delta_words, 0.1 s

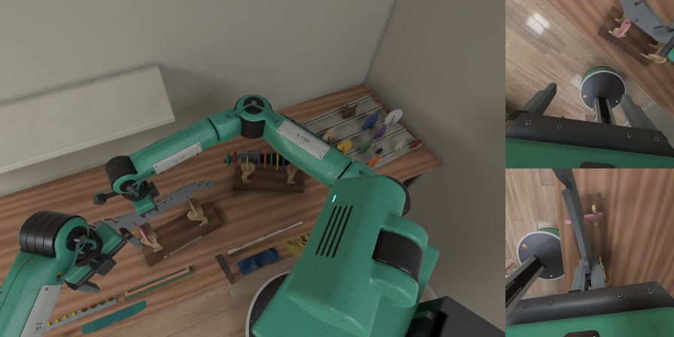R -339 741 344, 0 100 0, -53 0 85, 6. L -337 614 147, 1 100 0, 62 0 78, 110. Base. Camera 994, -3 83 55, 100 4 0

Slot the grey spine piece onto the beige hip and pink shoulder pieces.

R down 3 away 1 tipaway 3 tipleft 2 close 6 L right 0 B500500500
